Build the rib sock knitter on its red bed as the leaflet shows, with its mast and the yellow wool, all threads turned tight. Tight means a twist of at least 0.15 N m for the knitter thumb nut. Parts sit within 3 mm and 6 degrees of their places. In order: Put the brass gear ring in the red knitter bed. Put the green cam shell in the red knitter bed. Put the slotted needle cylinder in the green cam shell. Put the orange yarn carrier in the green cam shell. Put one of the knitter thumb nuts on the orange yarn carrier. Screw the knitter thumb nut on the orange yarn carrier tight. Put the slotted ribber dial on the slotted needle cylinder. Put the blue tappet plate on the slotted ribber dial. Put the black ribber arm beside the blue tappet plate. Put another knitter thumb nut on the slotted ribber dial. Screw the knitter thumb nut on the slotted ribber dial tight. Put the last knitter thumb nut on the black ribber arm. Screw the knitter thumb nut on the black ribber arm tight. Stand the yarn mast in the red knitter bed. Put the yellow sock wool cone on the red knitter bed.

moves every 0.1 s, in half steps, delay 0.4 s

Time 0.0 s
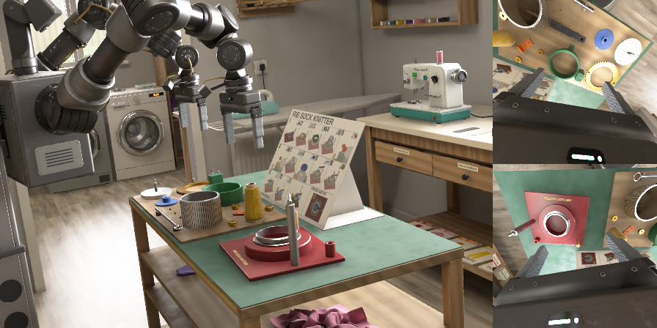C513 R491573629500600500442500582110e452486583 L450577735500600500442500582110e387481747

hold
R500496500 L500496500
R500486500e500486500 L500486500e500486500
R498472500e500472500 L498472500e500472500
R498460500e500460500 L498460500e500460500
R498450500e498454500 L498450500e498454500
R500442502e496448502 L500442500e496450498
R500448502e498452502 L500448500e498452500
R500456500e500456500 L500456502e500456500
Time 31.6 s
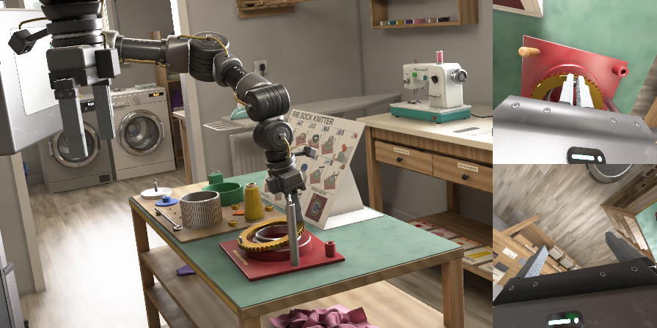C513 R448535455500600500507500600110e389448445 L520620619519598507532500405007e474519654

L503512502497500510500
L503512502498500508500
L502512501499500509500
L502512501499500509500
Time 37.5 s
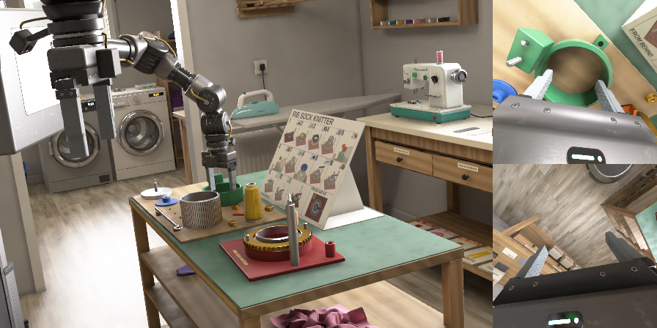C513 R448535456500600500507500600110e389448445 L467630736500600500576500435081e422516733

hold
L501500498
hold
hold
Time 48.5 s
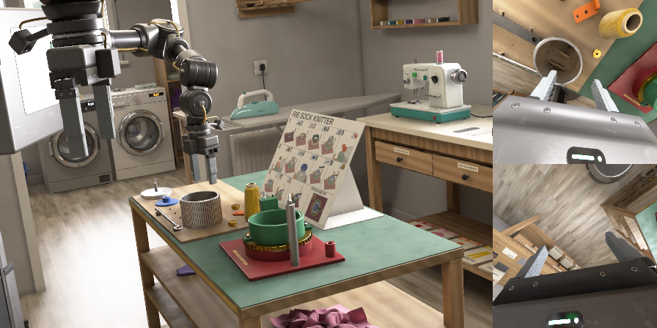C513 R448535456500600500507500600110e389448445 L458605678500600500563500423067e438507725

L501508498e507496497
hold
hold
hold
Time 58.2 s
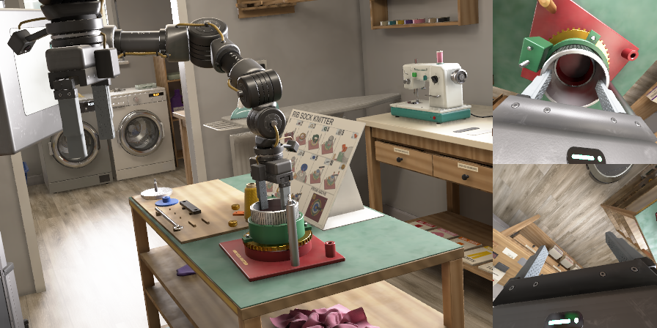C513 R448535456500600500507500600110e389448445 L505612614500600500554500416084e475511656

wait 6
L500504500500500500490
L500504500500500500490
L500504500500500500490
L499504502500500500495
L499490502
L499462502
L498438508500508500500
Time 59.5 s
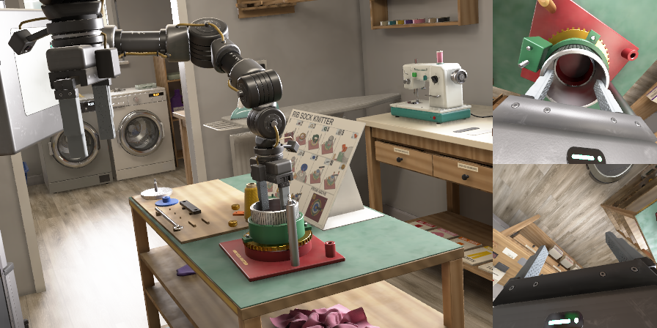C513 R448535456500600500507500600110e389448445 L505613614500600500554500416074e475511656

L491432530500526500500
L483446555500546500500
L477470584502568501500
L473490600501584503500
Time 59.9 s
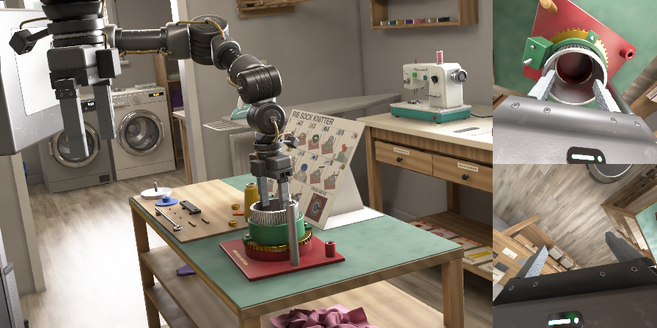C513 R448535455500600500507500600110e389448445 L505608614500600500554500416072e475509657

L473500607499590502500e476468583
L470502608499592502500e470476589
L471506606500592500500e465492589
L470510605502590501500e460514595
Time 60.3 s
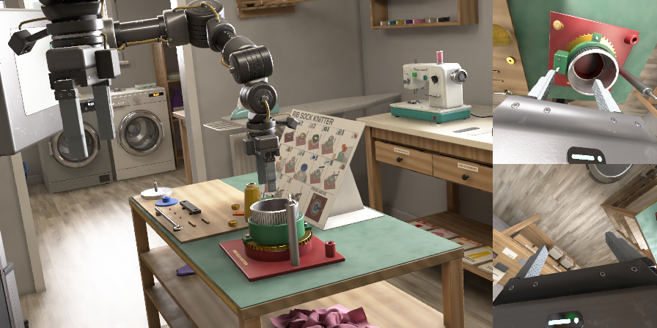C513 R448535455500600500507500600110e389448445 L502599626501600501519501402072e473499668

L471514606502590501500e454520596
L471516606500590500500e450522587
L471518606500592500500e446522582
L471516606499592502500e440524585
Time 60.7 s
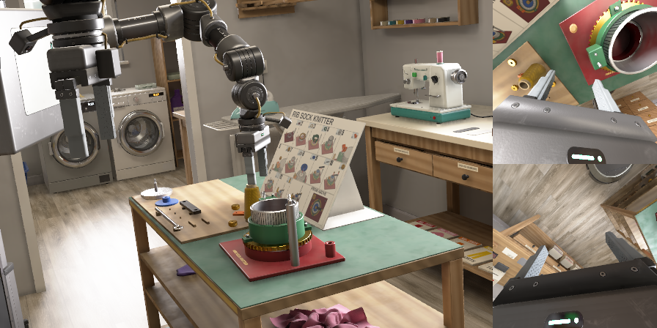C513 R448535455500600500507500600110e389448445 L496600648501600500456501410072e467495686

L471514606500592500500e437520579
Re501500498 L471520599502586501500e443520564
L475532585502574501500e453530547
Re500498500 L484540565502556501500e467528532
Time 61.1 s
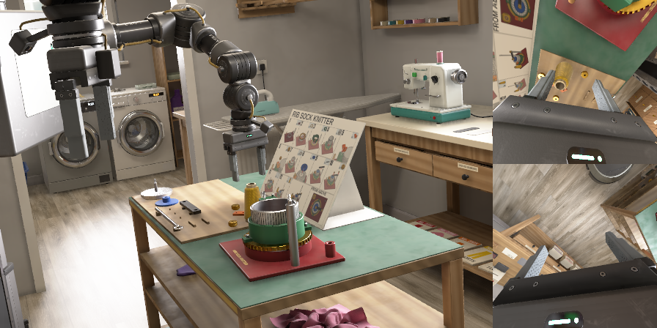C513 R448535456500600500507500600110e388449445 L490603670501600500411501455072e457499705

L489554542500536500500
L495560525500522500500
L497560517500516500500
L497552512500512500500
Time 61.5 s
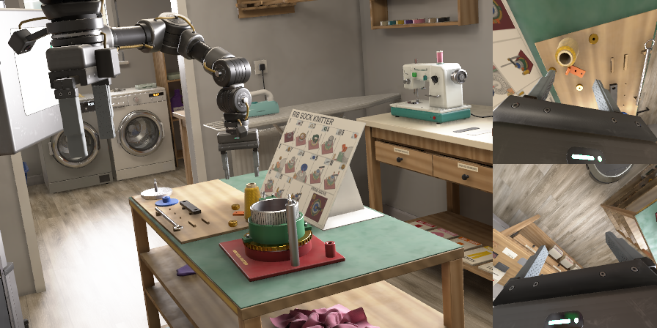C513 R448535456500600500507500600110e389448445 L485608689500600500400500510072e445504718

L496538507
L498524503501502498500
L499514502
L500508500
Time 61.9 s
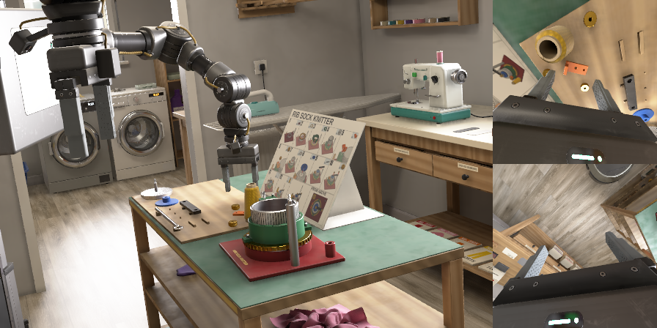C513 R448535456500600500507500600110e389448445 L484620695500600500403500526072e444510720

hold
hold
hold
hold
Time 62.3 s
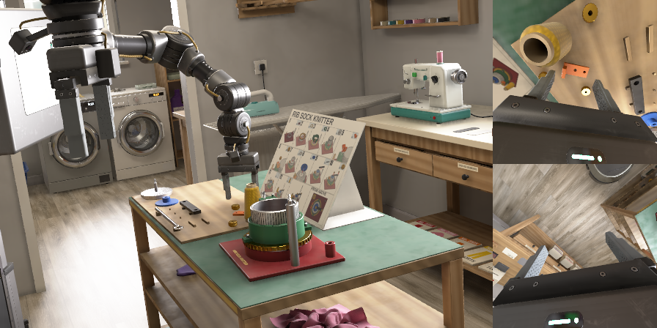C513 R448535456500600500507500600110e389448445 L483625695500600501404500528072e444514719

hold
L497524501499500502500
L496546502499498502500
L496552502
L500540500
L500528500
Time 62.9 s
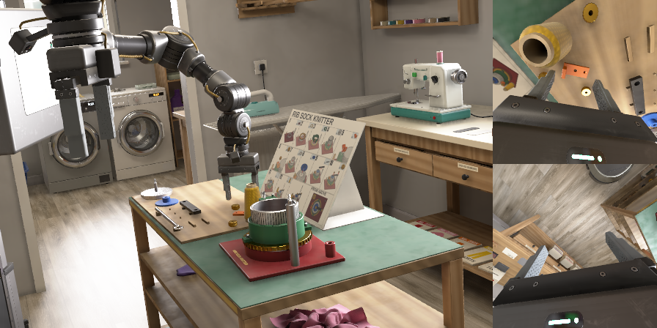C513 R448535456500600500507500600110e389448445 L483625695500600501404500528072e444514718

L498516499
hold
hold
L500500500500500500460
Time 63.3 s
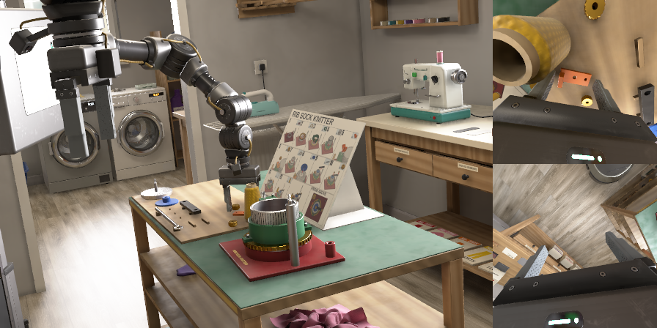C513 R448535456500600500507500600110e389448445 L483635696499600500404499527072e446520716

L500500500500500500460
L500500500500500500460
L500500500500500500460
L500500500500500500490
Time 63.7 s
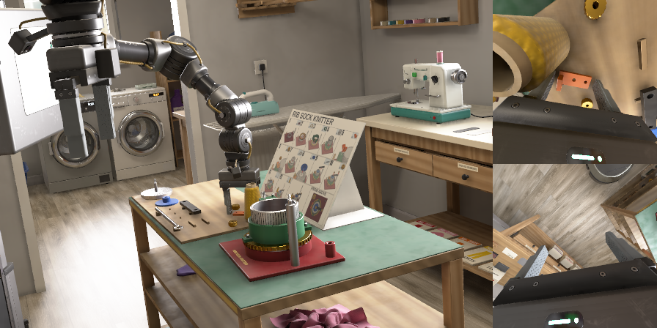C513 R448535455500600500507500600110e389448445 L483636695500600500404500527072e446521715

L500500500500500500490
L500500500500500500490
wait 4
L500468500500498500500
L501434498500494500500
L504402489498480499500
L503390479500464500500e489436519
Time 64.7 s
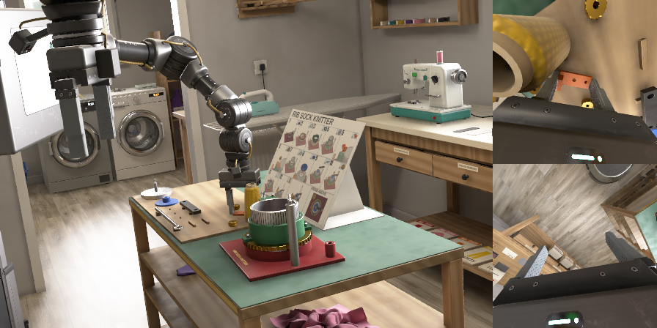C513 R448535456500600500507500600110e389448445 L483636695500600500404500527057e446521715

L507390469500450500500
L511406462499438502500
L514438453499420502500
L518464443501406503500
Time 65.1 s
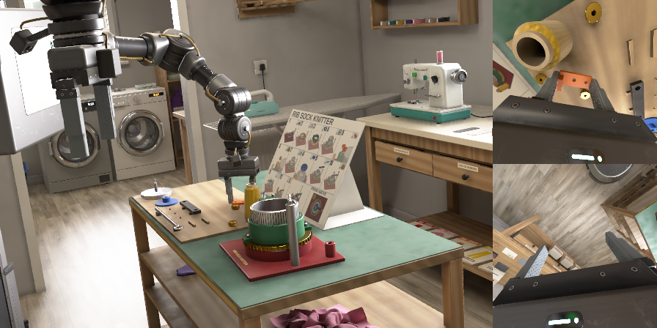C513 R448535456500600500507500600110e389448445 L483625695500600500402500521057e444514719

L516484438501398503500
L516490438500396500500
L516490438500396500500e532504466
L515490439500396500500
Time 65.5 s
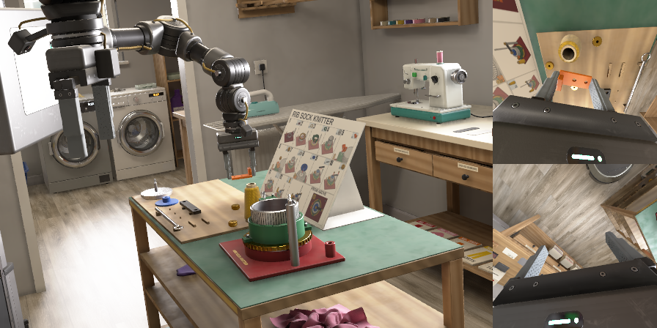C513 R448535455500600500507500600110e389448445 L485606687500600499403500477057e444505720

L516488438500396500500
L515490439500396500500
L518490439500396500500e533504457
L515492439502396501500e533492452
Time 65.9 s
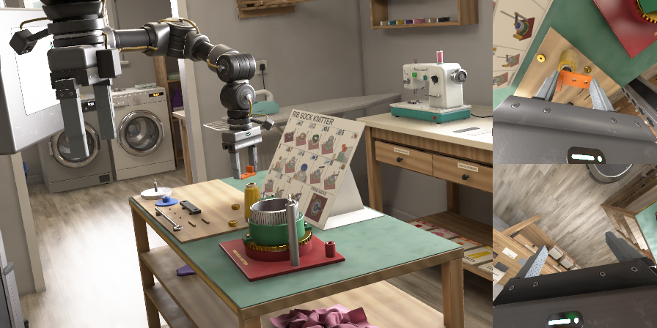C513 R448535456500600500507500600110e389448445 L489603675500600500442500419057e450507713

L516490438500396500500e534490451
L515490439500396500500e532488451
L515490439500396500500e530492450
L517490440500396500500e529488447
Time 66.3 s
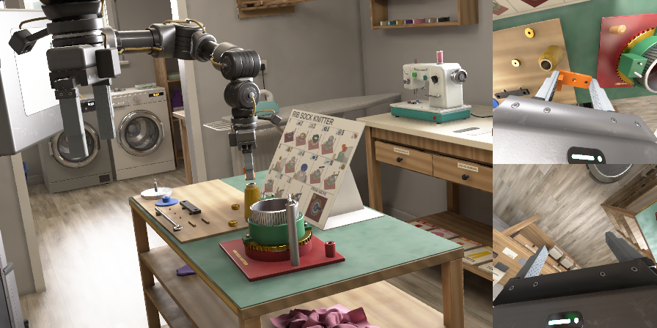C513 R448535456500600500507500600110e389448445 L492601662500600500512500401057e457508705

L518490439500396500500e526486445
L517490440500396500500e527482444
Re500498500 L513492443500402500500e522492448
L513492447500410500500e520488451
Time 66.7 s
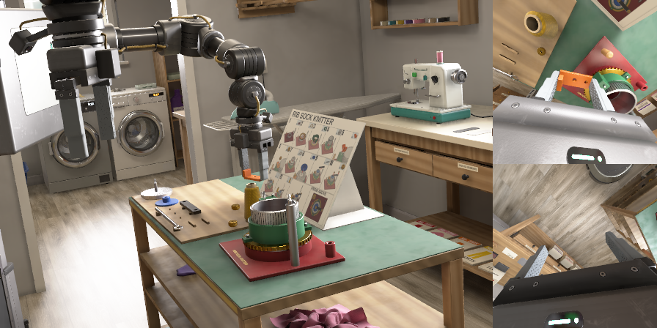C513 R448535455500600500507500600110e389448445 L495599650500600500576500435057e463506695

L507504465500440500500e514494464
L506510483500470500500
L500514496
L501510503
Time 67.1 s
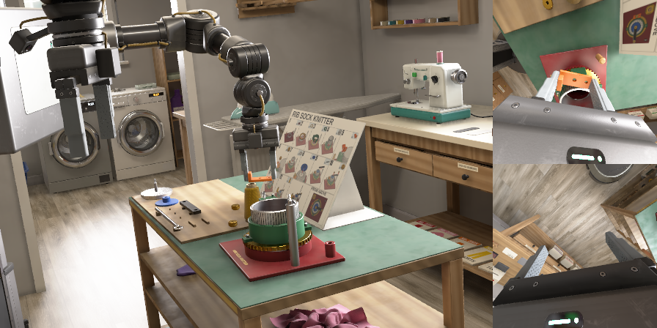C513 R448535456500600500507500600110e389448445 L499597637500600500600500501057e469504684

L501504503
hold
hold
L498500499500498500500
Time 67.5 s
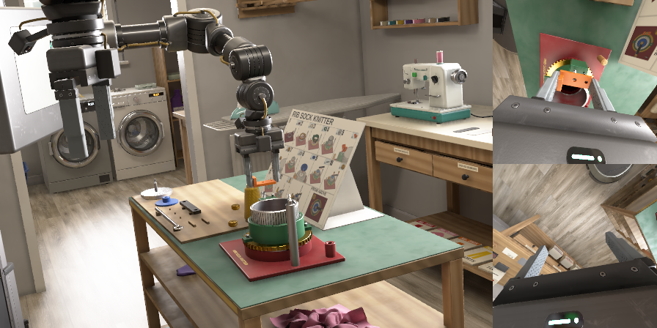C513 R448535455500600500507500600110e389448445 L500599632500600500596500529057e471504678

hold
hold
hold
hold
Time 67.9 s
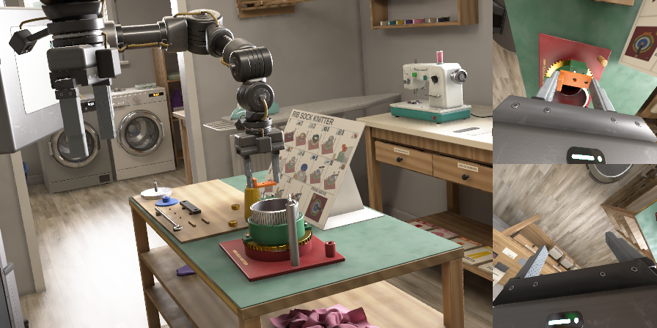C513 R448535456500600500507500600110e389448445 L500600633500600500596500529057e470504678

L500506500
L502514501
L502518501
L500518500
L500516500
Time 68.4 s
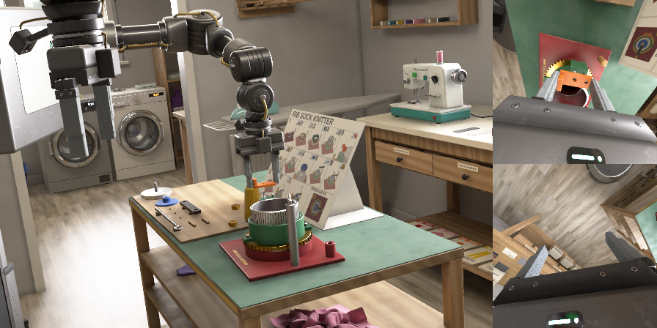C513 R448535456500600500507500600110e389448445 L500600632500600500595500530057e470504678

L500514500
hold
hold
L500500500
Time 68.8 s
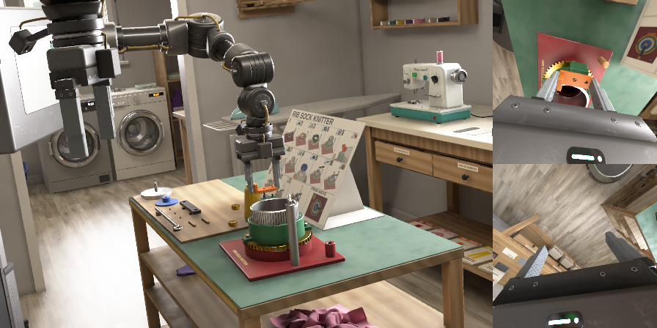C513 R448535456500600500507500600110e389448445 L500603632500600500595500530057e471506678

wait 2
L500506500
L500514500
L500518500
L500516500
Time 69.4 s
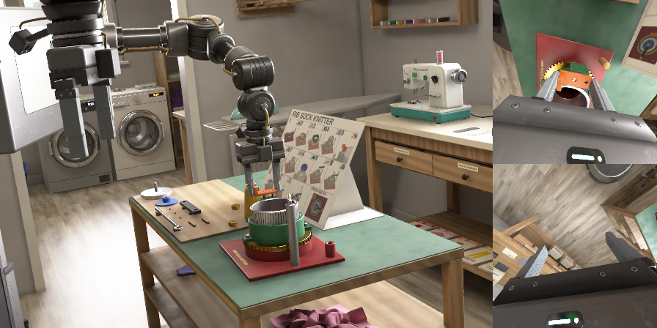C513 R448535456500600500507500600110e389448445 L500605632500600500595500530057e471508678

L500510500
hold
hold
hold
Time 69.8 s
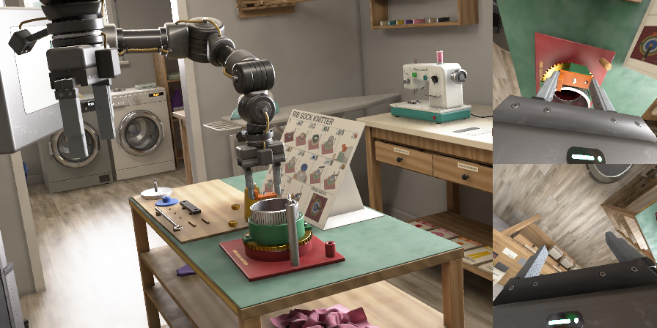C513 R448535455500600500507500600110e389448445 L500607632500600500595500530057e471509677

L500504500500502500512
hold
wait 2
L499484502
L499454502
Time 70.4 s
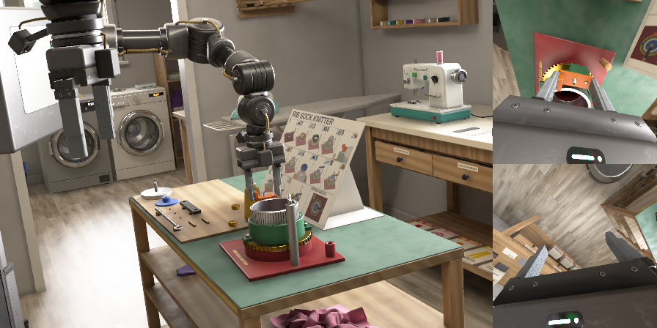C513 R448535455500600500507500600110e389448445 L500608632500600500595500530057e471510677

L493442512500508500496
L480456533499522502500
L465494558499538502487
L453534582500552500500e470504573
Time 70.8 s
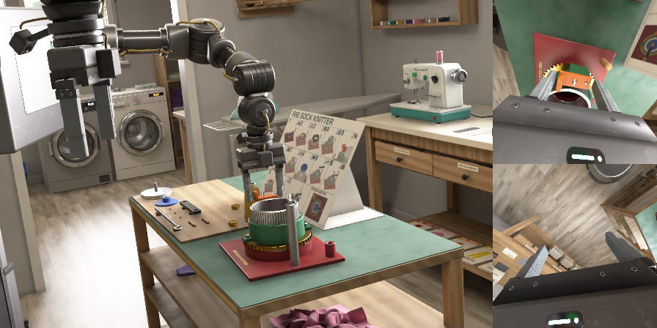C513 R448535456500600500507500600110e389448445 L500608633500600500596500529069e471510677

L446562594500562500492e464518576
L444568597500564500500e459524576
L444566590500562500492
L446564586500560500500
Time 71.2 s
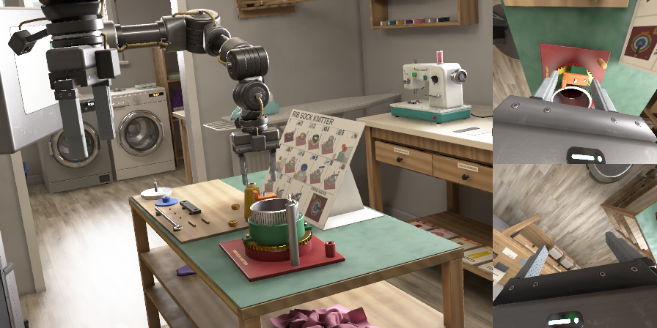C513 R448535455500600500507500600110e389448445 L497599638500600500599500515056e468504685

L451558578500554500496
L462546563500544500500e459530550
L474536543500532500500e467532536
L487530522500516500500e484524516
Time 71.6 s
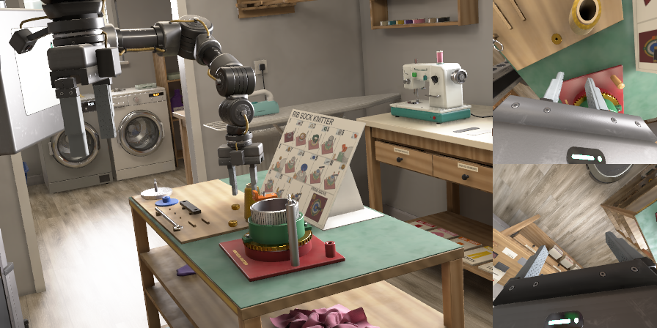C513 R448535456500600500507500600110e389448445 L486612657500600500596500472040e460508700

L495522509500506500500
L499514502
hold
L501502498
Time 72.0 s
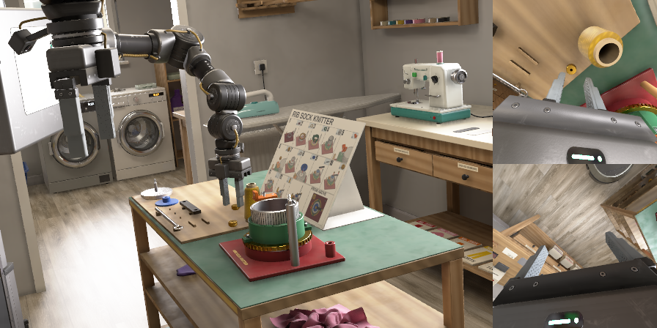C513 R448535456500600500507500600110e389448445 L478623670500600500582500443036e452514711

L500500500
hold
hold
hold
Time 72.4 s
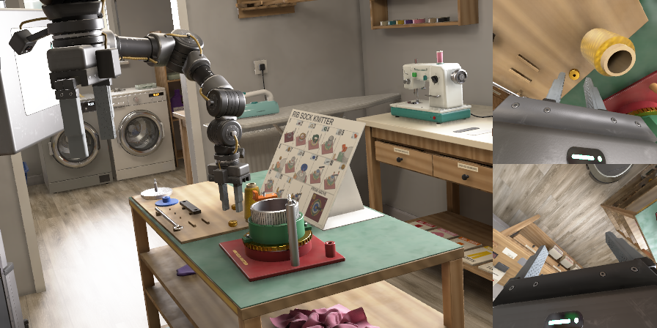C513 R448535455500600500507500600110e389448445 L477626672500600500580500441036e451517711

L500522500
L497542501
L497546501
L500536500
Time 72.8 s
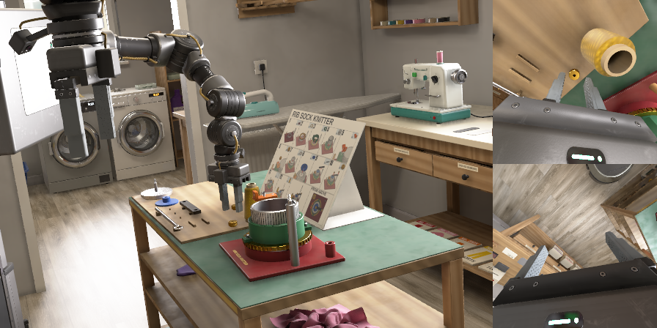C513 R448535456500600500507500600110e389448445 L477626672500600500581500441036e451517711

L500524500
L500514500
hold
hold
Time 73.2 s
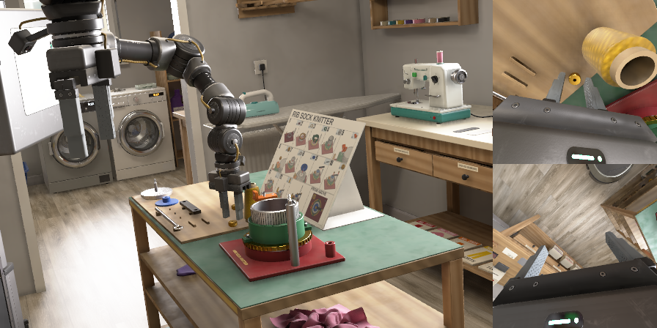C513 R448535455500600500507500600110e389448445 L477632672500600500581500441036e452521709

hold
L500500500501498498464
hold
L500500500500500500500
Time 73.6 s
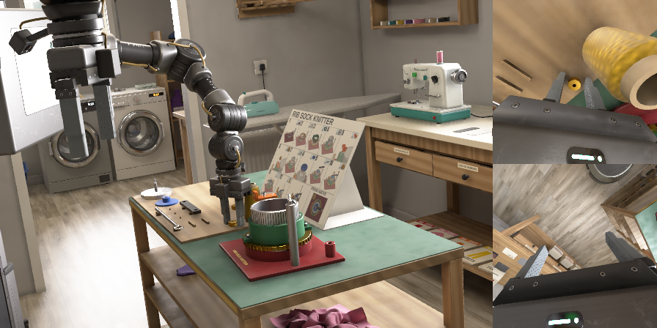C513 R448535456500600500507500600110e389448445 L477636672500600500581500441036e452523708

hold
hold
hold
hold
